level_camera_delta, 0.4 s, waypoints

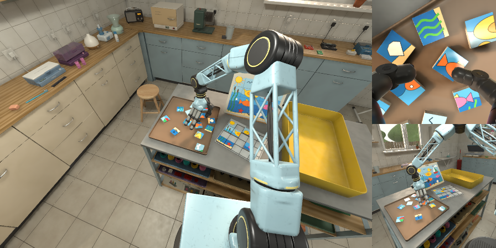R 114 788 679, 13 97 -21, -79 -3 -61, 49, tips 0 -37 159, 30 122 159, 0 35 162, -30 121 160. Base. Camera 845, 0 78 63, 100 0 0

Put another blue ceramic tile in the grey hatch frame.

R420507593501521498500t500500500i500504496m500500500r500504496 B500500500
